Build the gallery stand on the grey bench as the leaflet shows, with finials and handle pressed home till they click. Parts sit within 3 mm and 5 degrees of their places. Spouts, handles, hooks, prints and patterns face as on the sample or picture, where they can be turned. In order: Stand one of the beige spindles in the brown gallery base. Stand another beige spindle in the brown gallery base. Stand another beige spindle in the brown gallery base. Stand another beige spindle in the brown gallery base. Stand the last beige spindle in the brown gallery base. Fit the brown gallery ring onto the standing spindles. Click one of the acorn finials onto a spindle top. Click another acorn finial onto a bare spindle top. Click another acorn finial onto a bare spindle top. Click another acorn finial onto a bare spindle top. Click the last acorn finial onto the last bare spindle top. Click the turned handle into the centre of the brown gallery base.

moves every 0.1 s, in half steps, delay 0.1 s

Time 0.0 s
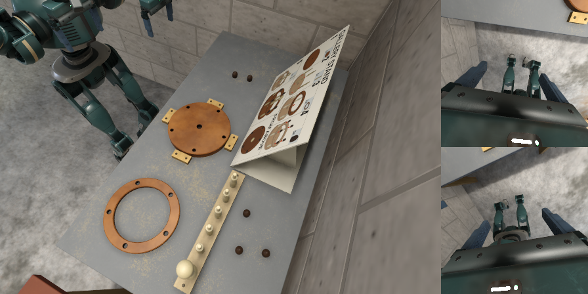C561 R397624418501600500445500416110e335584378 L446649468500600499446500416110e453606542

hold
B503499500
B510497502
B520493504
B530490505
B538487506
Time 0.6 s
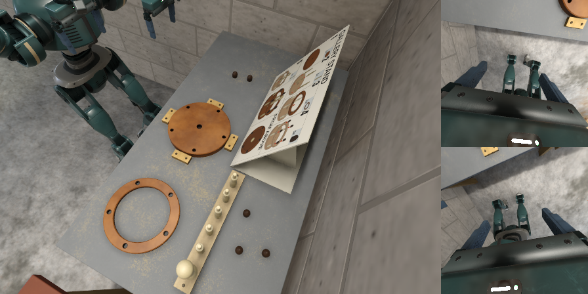C561 R403624412501600500446500416110e341584371 L451648463501600499447500415110e458606537

B546484508
B552482509
B558481510
B561480510
B563479511
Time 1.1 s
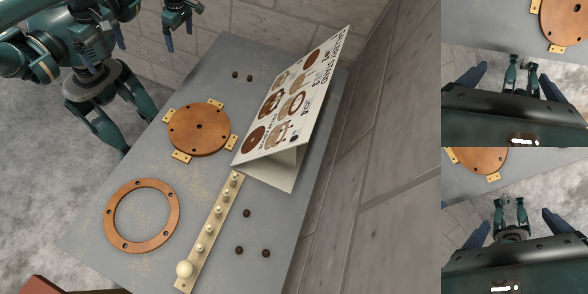C561 R425624390501600500449500414110e365584347 L471649443501600499450500413110e476606517

B564478511
B563479511
B559480510
B555482510
B549484509
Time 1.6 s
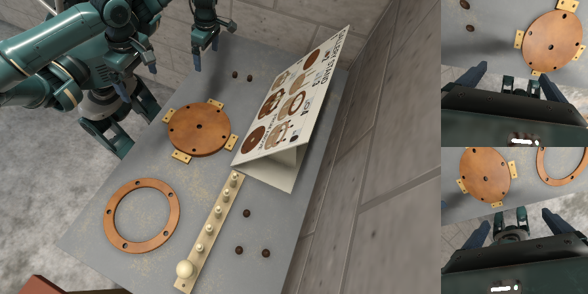C561 R451624366501600500453500412110e393584321 L496649420500600500454500411110e497606495

B542486507
B534488505
B525491504
B516495503
hold
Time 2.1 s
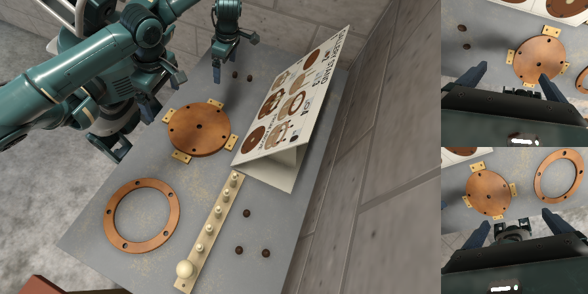C561 R465625354501600500455501411110e407584308 L508649409500600500455500411110e508606484

hold
hold
hold
hold
hold
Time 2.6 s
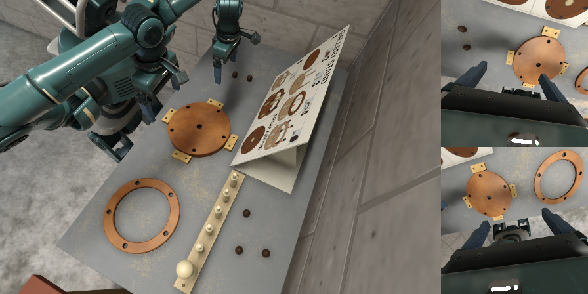C561 R465624354501600500455500411110e407584308 L508649410500600500455500411110e508606484

hold
R518508490500500500460 L516498512
R537516478500500500460 L538496526
R558528467500500500460 L560492539
R573536458500500500460e540518499 L576490549
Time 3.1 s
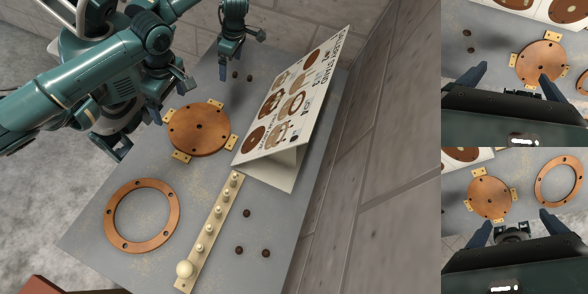C561 R472628350501600500454501411091e412586307 L516648415500600500455500411110e508608488

R578544454500500500460e546520502 L581488552
R577548455500500500460e547524503 L576490551502500501500
R575550457498498499460 L561492542
R575552457498498499461 L543494529
R573558458 L521498515
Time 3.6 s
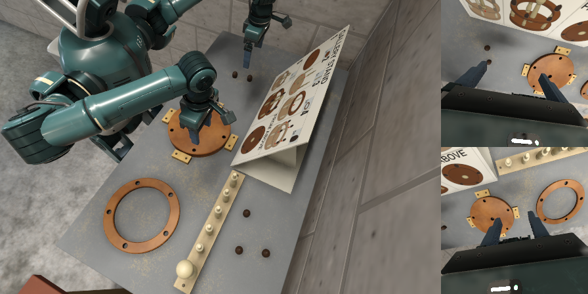C561 R493640338500600500455500411046e425593308 L534645427499600500455500411110e507612493

R567560459 L507500504
R563564461e546534509
R561570465e545536511
R554578470e541542509
R542582477
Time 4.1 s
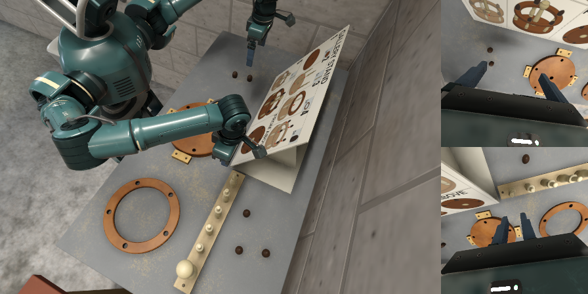C561 R511659327500600500455500411025e438604310 L535645427500600500455500410110e507612494

R524572487
R511556493
R504532498
R500510500500500500500
R499502502
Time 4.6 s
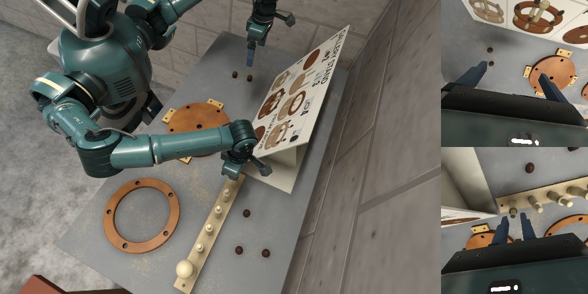C561 R514672325500600500455500411025e441611309 L535645427500600500455500410110e507612493

hold
hold
hold
R502514501
R502528504
R502534504
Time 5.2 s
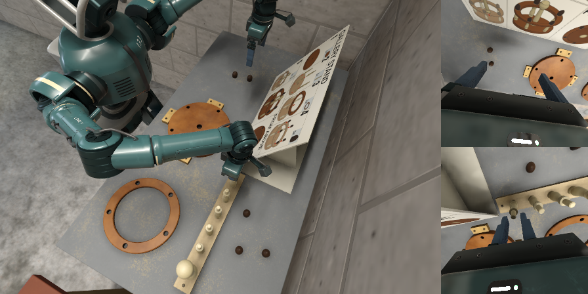C561 R514675325500600500455500411025e442612309 L535645427500600500455500410110e507612493

R502530501
R500518500
R500506500
hold
R500500500500500500475
hold
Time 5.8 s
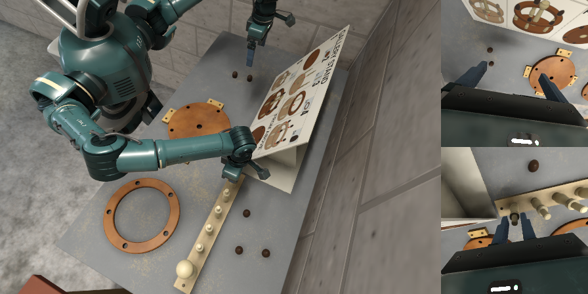C561 R515679326500600500455500411025e442614309 L535645427500600500455500410110e507612493

hold
hold
hold
hold
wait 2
R500478500 L506500513
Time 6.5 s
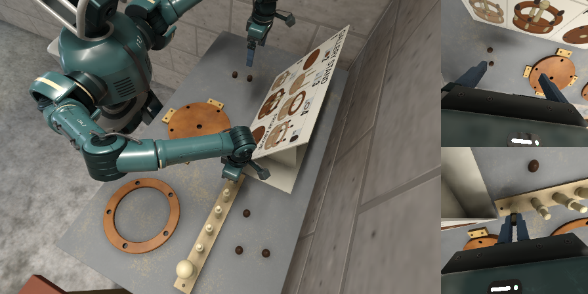C561 R515679326500600500455500411010e442614309 L535645427500600500455500410110e507612493

R499456506 L514500530
R497448531e500468516 L521500546e488504528
R497454562 L526500553
R503462584 L523500547
R512470596 L517500534
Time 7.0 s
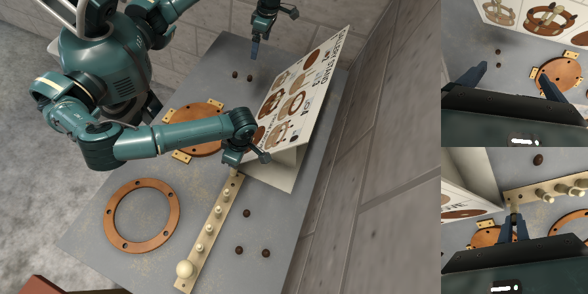C561 R515667337500600500455500411010e444607314 L540645438500600500455500410110e505614500

R520480601 L508500517
R522484602
R522486602e535492569
R520486601e532492574
R517486602
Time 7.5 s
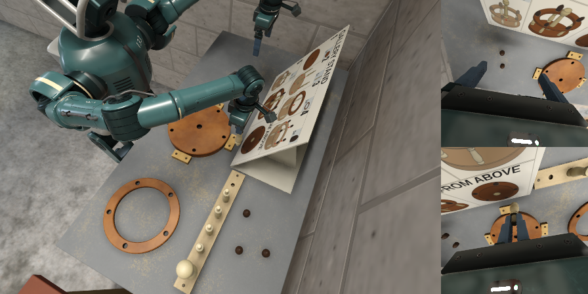C561 R520662365499600500455500411010e454605332 L541645440500600500455500410110e504614501

R514488604
R505490604
R495492605
R479492600
R460494593
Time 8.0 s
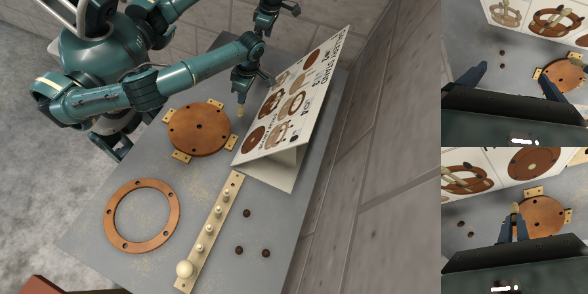C561 R520660394500600500455500411010e459605351 L541645441500600500455500410110e504614501

R438494579e486468519
R422496562e477458503
R410498543
R400500530
R397500515
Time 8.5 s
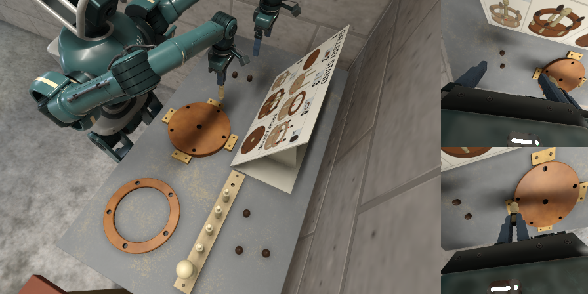C561 R499659410500600500455500411010e453595351 L541645440500600500455500410110e504614501

R396502505
R396504497e466464467
R402508492e466466472
R429516494
R457522497
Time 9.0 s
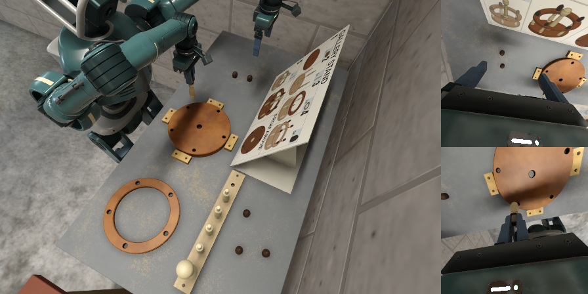C561 R473662410500600500455500411010e445587343 L541645440500600500455500410110e504614501

R482518498
hold
hold
R500500500
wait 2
R499520502
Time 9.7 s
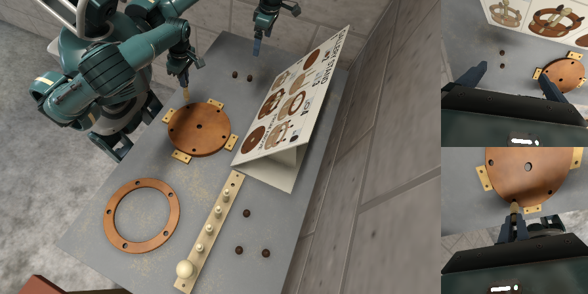C561 R470664410500600500455500411010e445587343 L541645440500600500455500410110e504614501

R499540502
R501546503
R502540501
R499530502
R497524501
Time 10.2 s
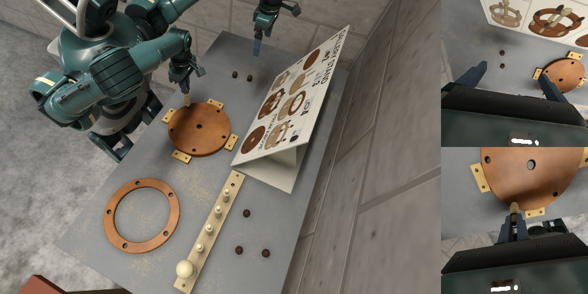C561 R471674410500600500455500411010e449591345 L541645440500600500455500410110e504614501

R500522500e502502508
R500522500
R500524500
R501526498
R501520498
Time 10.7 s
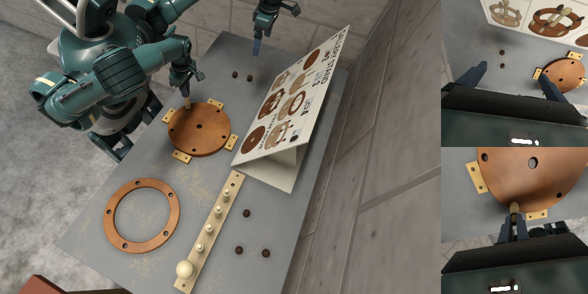C561 R470679410500600500455500411010e450591346 L541645440500600500455500410110e504614501

hold
R500516500
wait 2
R500508500
R500500500
hold
R500498500500500500515
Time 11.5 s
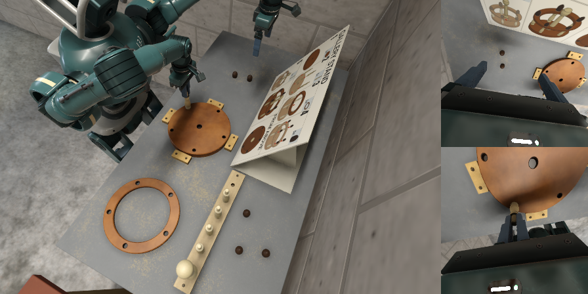C561 R471679410500600500455500411010e450592346 L541645441500600500455500410110e504615501

hold
hold
R500500500
hold
hold
R500476500
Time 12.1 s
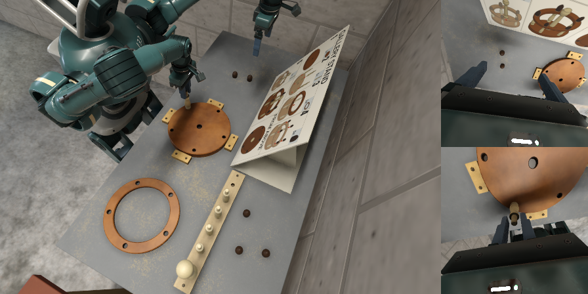C561 R470678410500600500455500411025e450592346 L541645440500600500455500410110e504615501

R502454497
R510452476
R519462450
R530472424e477496439
R537482408e473504432
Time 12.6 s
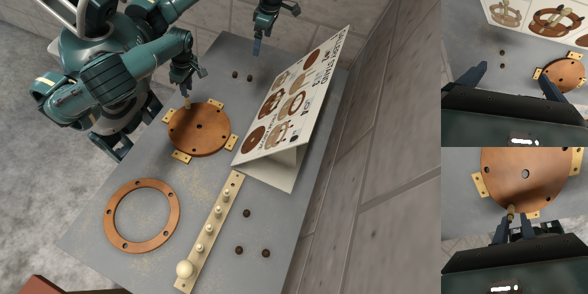C561 R474668400500600500455500411025e444589336 L541645440500600500455500410110e504614501

R539488402e473512429
R538492399e473518432
R540492400e475518438
R540494400e475520445
R541496398e476522450
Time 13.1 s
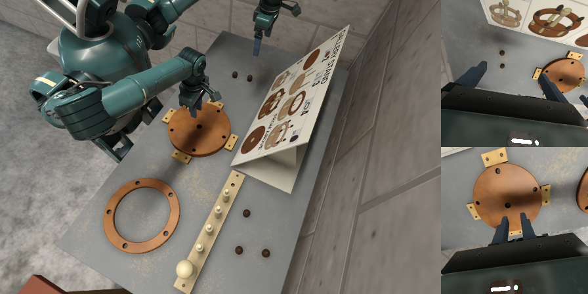C561 R485665373500600501455500411025e437594317 L541645440500600500455500410110e504614501

R540498400e478522456
R540500400e481522462
R540500400e482522468
R540500400
R540502400
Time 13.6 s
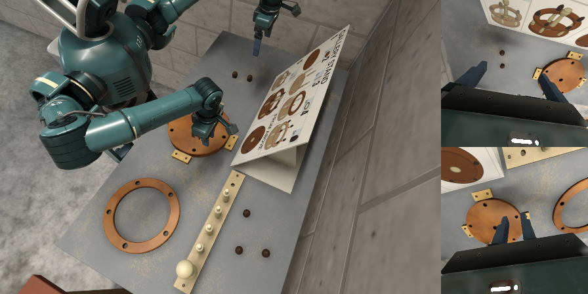C561 R496664345500600501455501411025e431601307 L541645440500600500455500410110e504615501

R540504400
R540506400
R539510402
R539514406e512522496
R527524432e512518500
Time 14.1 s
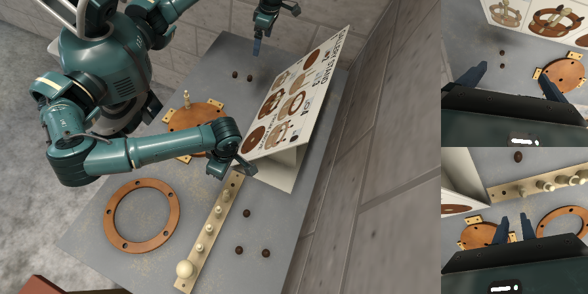C561 R506666318500600501455501411025e433608303 L541645440500600500455500410110e504614501

R517530461
R508520484
R502506497
R499502502
hold
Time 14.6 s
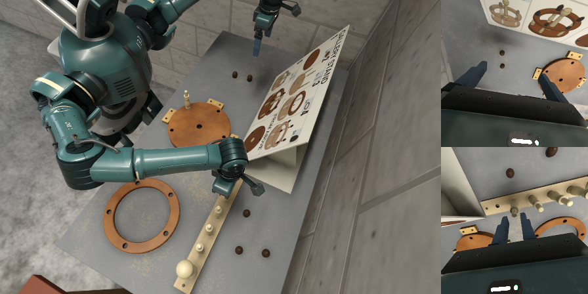C561 R508671312500600500455500411025e434611303 L541645440500600500455500410110e504615501

hold
hold
R500516500
R501534503
R500540500
R500534500
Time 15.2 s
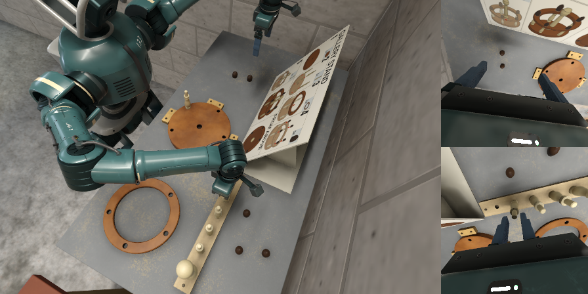C561 R508675313500600500455500411025e434613302 L541645440500600500455500410110e504615501

R499520502
hold
R500500500
R501500498500498500475
hold
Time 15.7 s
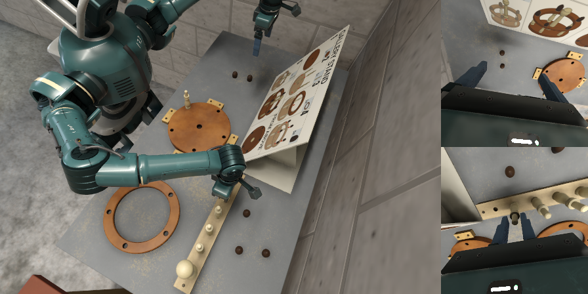C561 R508679313500600500455500411025e435614302 L541645440500600500455500410110e504615501

hold
hold
hold
hold
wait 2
R499478502
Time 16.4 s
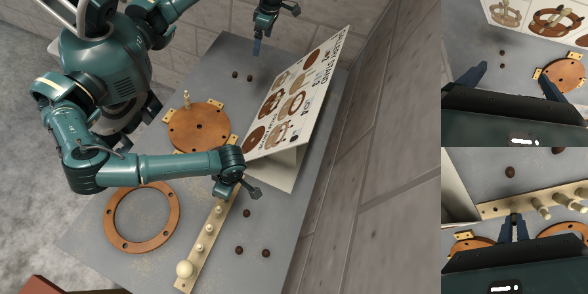C561 R508679312500600500456500410010e435614302 L541645440500600500455500410110e504615501

R500454507
R499446532
R496450563
R493458587e508462526
R492468598
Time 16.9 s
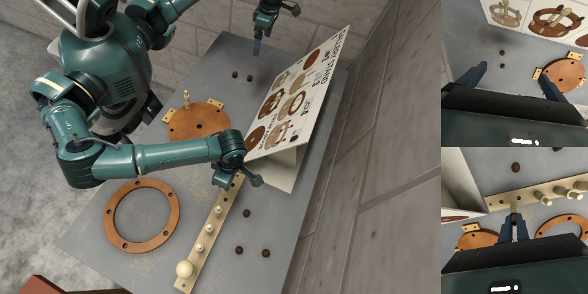C561 R508668322500600500456500410010e435607306 L541645440500600500455500410110e504614501

R491476602500502500500
R493480604
R494482606
R494484606e525476548
R494486606e524476552
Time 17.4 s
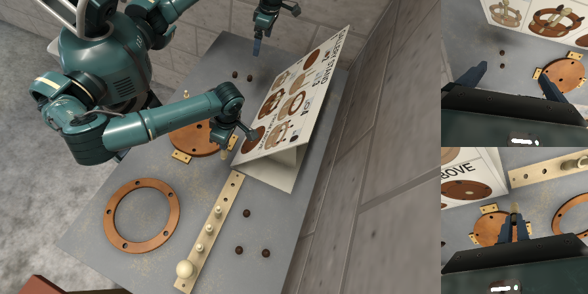C561 R506661351500600500455500411010e441600316 L541645440500600500455500410110e504614501

R492490605e526482553
R492492605e528486554
R492494605e529488560
R494496606e526492565
R494498606e525496570
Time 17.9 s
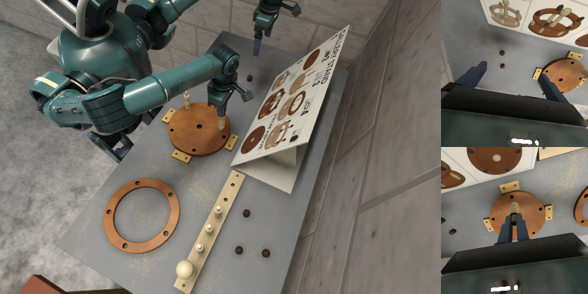C561 R504659380500600500455500411010e449596333 L541645440500600500455500410110e504614501

R493502604e525498570
R493508596e522502567
R494520571
R496526542
R500520516
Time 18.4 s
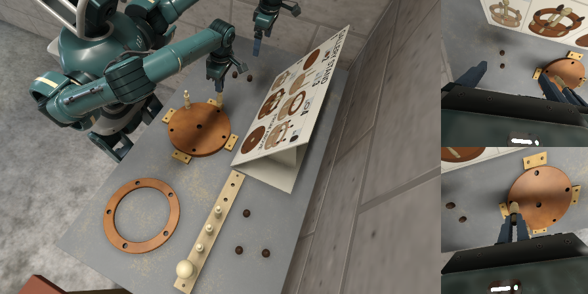C561 R502662404500600499455499411010e454597348 L541645441500600500455500410110e504614501

hold
R500502500
hold
hold
R499520502
R496540502
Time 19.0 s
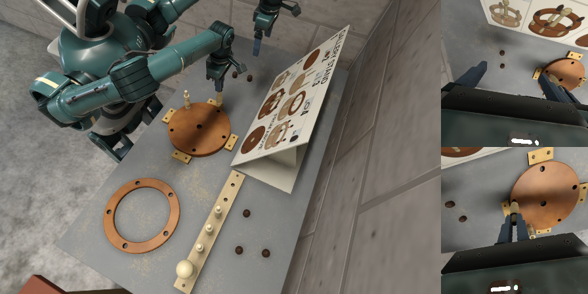C561 R502664405500600500455500411010e455599348 L541645440500600500455500410110e504614501

R496546502
R499540502
R499530502
R500524500
R500522500
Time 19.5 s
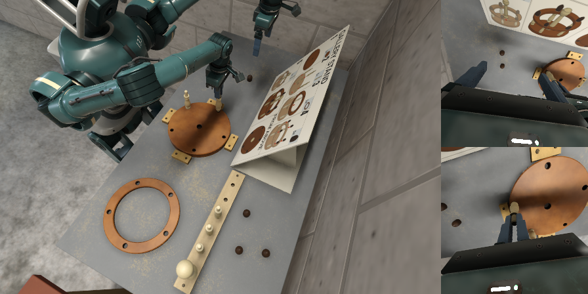C561 R502675406500600500455500411010e457603348 L541645440500600500455500410110e504614501

R500522500
R500526500
R500528500
R498522499
hold
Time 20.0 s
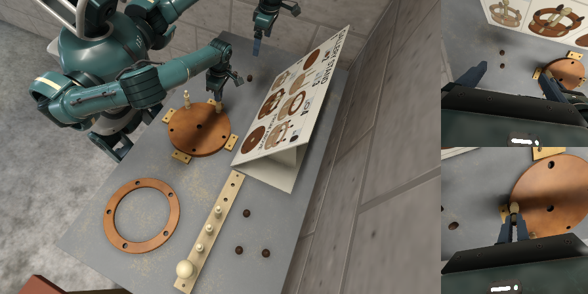C561 R502678406500600500455500411010e458604348 L541645440500600500455500410110e504614501

hold
R500510500
R500502500e497494505
R500500500
R500500500500498500515
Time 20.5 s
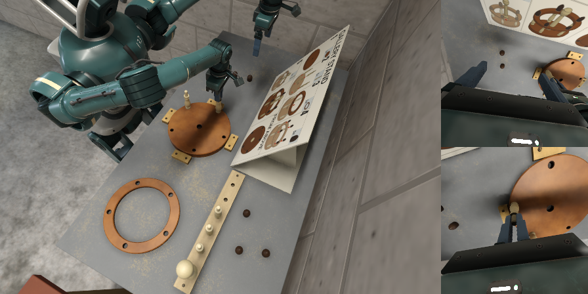C561 R502678406500600500455500411010e458603349 L541645440500600500455500410110e504615501

hold
R500500500500500500500
hold
hold
hold
R500476500
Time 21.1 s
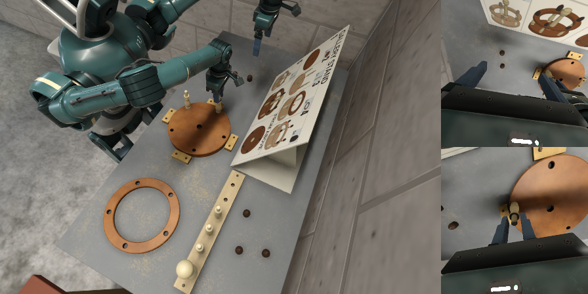C561 R502678406500600500455500411025e458603349 L541645440500600500455500410110e504615501

R500452496
R500450474
R500462446
R501474418
R502480401
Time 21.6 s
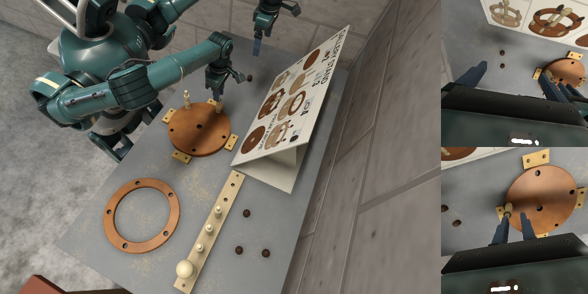C561 R502667395500600500455500411025e453599340 L541645441500600500455500410110e504615501

R501488391e466492425
R500492390e463494430
R500492392e464502433
R501494391e464508436
R501498391e464510440
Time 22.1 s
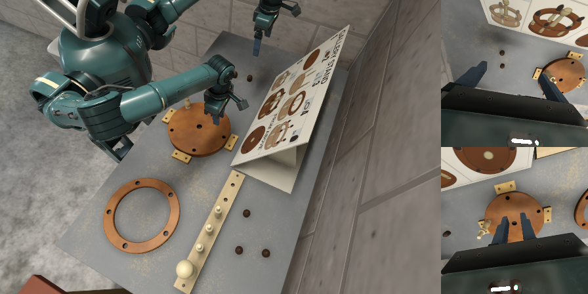C561 R502665365500600500455501410025e443599320 L541645440500600500455500410110e504614501

R501498391e463512445
R500498392e465514450
R501500391e466514456
R501502391
R501502391
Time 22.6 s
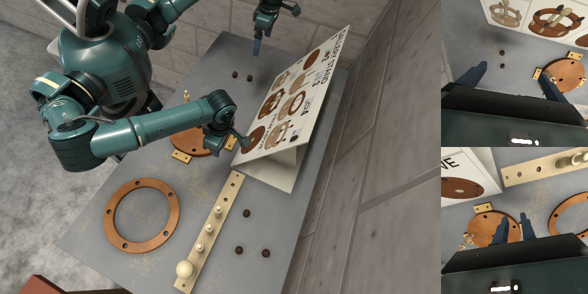C561 R502664335500600501455501410025e432603306 L541645440500600500455500410110e504614501

R501504391
R501506391
R500510392e484516481
R500514400
R500520427
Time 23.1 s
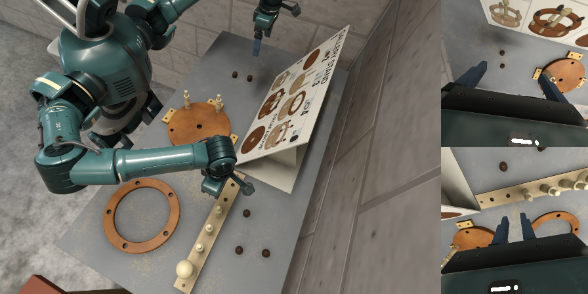C561 R501666305500600501455501411025e427608299 L541645440500600500455500410110e504615501

R499528455497500501500
R501522479
hold
R502500501500500500500
hold
R499500502
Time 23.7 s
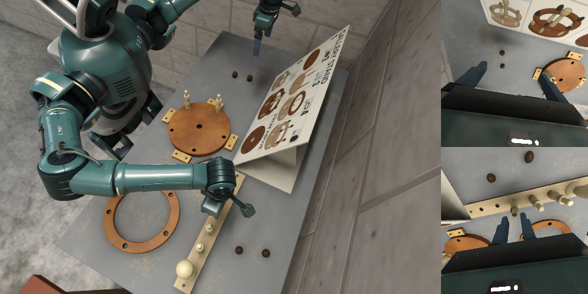C561 R502671299500600500455500410025e427611298 L541645440500600500455500410110e504615501

hold
R500502500
R503518499
R504534498
R503538499
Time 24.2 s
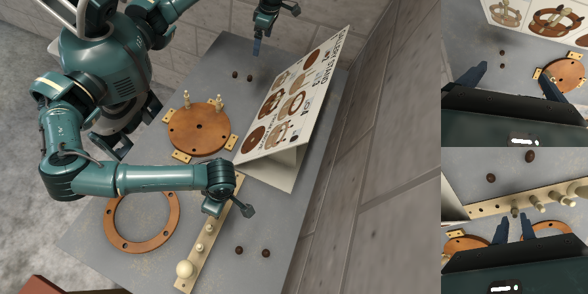C561 R502674299500600500455500411025e427613298 L541645440500600500455500410110e504615501

R500534500
R500520500
hold
hold
R500500500500500500475
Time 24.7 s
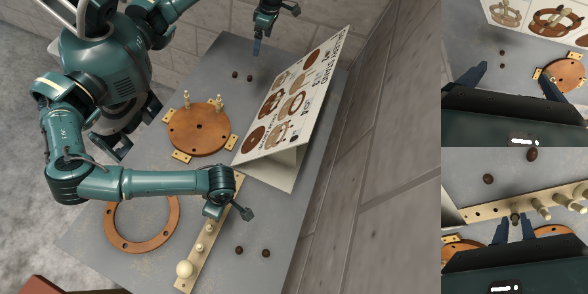C561 R502679299500600500455500411025e428615297 L541645440500600500455500410110e504615501

hold
hold
hold
hold
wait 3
R499476502
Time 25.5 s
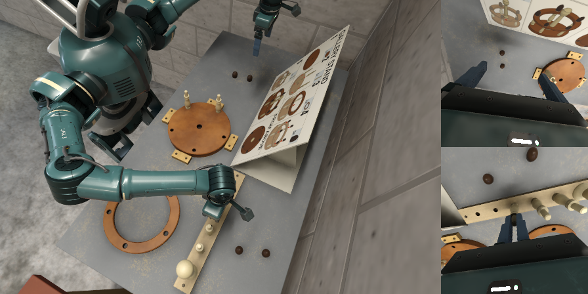C561 R502679299500600500455500411010e428615297 L541645440500600500455500410110e504615501

R497450505
R486430527
R472424549e475454506
R463430569e471452506
R455442581e469458505
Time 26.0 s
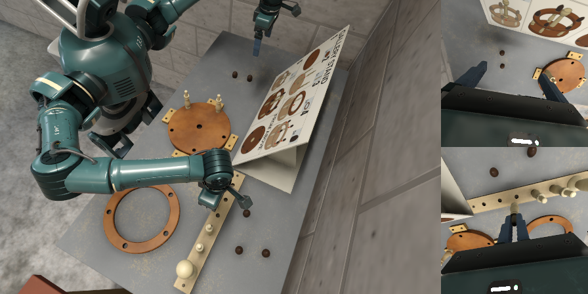C561 R498663307500600499455500411010e423605298 L541645440500600500455500410110e504614501

R452454583e471464506
R451458587
R450462589
R449466591
R448470593e486468515
